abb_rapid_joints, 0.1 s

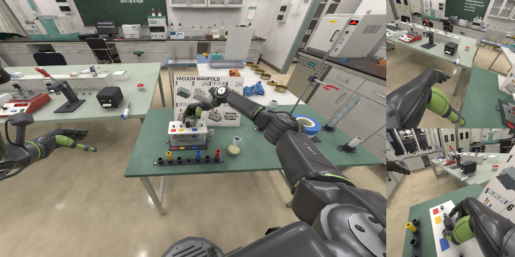R joints 74 38 -70 54 126 -68 -15, 588 -167 131, -39 58 -71, 83 56 0, 20, tips 15 22 124, 15 72 125, 7 43 74, -10 41 65, -22 40 59. L joints 136 -15 147 119 -53 -60 -73, 530 232 199, 31 -64 -71, -90 -44 0, 96, tips 15 12 123, 21 -106 124, 4 -106 125, -13 -107 122, -28 -104 102. Torso joints 373. Base. Head -19 42. Camera 103 -28 549, 70 -24 -67, -32 -95 0
T_ROB_R: MoveAbsJ [73.7,38.1,-70.0,54.4,126.3,-68.3,-15.5], vmax, fine, tool0;
T_ROB_R: g_MoveTo 20.4;
T_ROB_R: Set_thumb [15.1,22.1,124.3];
T_ROB_R: Set_index [15.2,71.7,125.3];
T_ROB_R: Set_middle [6.7,43.2,73.9];
T_ROB_R: Set_ring [-9.8,40.9,65.2];
T_ROB_R: Set_little [-21.9,39.7,58.5];
T_ROB_L: MoveAbsJ [135.9,-14.8,146.7,119.2,-53.4,-59.8,-72.7], vmax, fine, tool0;
T_ROB_L: g_MoveTo 96.0;
T_ROB_L: Set_thumb [15.1,12.0,123.1];
T_ROB_L: Set_index [21.1,-105.7,124.2];
T_ROB_L: Set_middle [4.0,-106.2,125.3];
T_ROB_L: Set_ring [-12.5,-106.9,121.5];
T_ROB_L: Set_little [-28.1,-104.4,102.2];
Set_torso [373.5];
Set_base [0.0,0.0,0.0];
Set_head [-18.9,42.0];

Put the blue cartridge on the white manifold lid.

T_ROB_R: MoveAbsJ [73.7,38.0,-70.0,54.5,126.2,-68.1,-15.3], vmax, fine, tool0;
T_ROB_R: Set_thumb [15.1,22.2,124.3];
T_ROB_R: Set_index [15.2,71.9,125.9];
T_ROB_R: Set_middle [6.7,43.3,74.1];
T_ROB_R: Set_ring [-9.8,39.9,66.2];
T_ROB_R: Set_little [-21.8,39.8,58.3];
T_ROB_L: Set_thumb [15.0,12.0,123.1];
T_ROB_L: Set_index [21.1,-105.6,124.2];
Set_base [-0.1,-0.1,0.0];
